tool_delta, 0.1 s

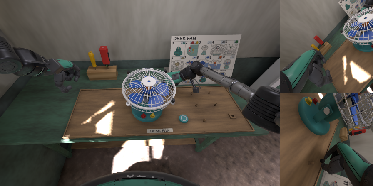R 176 564 523, -2 93 37, -100 0 -5, 8, tips 15 30 124, 15 63 126, 7 44 74, -10 40 66, -21 39 59. L -252 338 322, 0 100 0, -23 0 -97, 14, tips 18 -26 107, 17 -68 108, 6 -43 74, -10 -40 66, -21 -39 59. Base. Head 0 49. Camera 1428, 0 77 64, 100 0 0

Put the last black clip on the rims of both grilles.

R503500508500500500493t500505500i501493500m500500500r500500500l500500500 L500500500500500500499t500500500i500500500m500500500l501500499 B500500500 E500500
